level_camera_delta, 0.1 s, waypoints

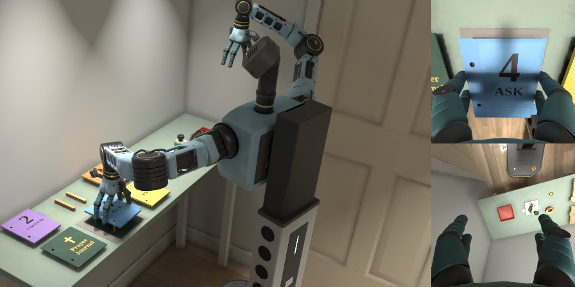R 146 688 1981, 0 100 0, -69 0 -72, 112, tips 19 -66 131, 19 66 131, -19 66 131, -19 -66 131. L -262 1048 1411, 0 100 0, 49 0 87, 111, tips 19 62 131, 19 -65 131, -19 -64 131, -19 63 131. Base. Camera 1104, 4 48 88, 100 -8 0

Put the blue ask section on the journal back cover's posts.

R501499500500500500500t500500500i500500500m500500500r500500500 L500500500501501499485t500487503i500521505m500521505r500481504 B500500500
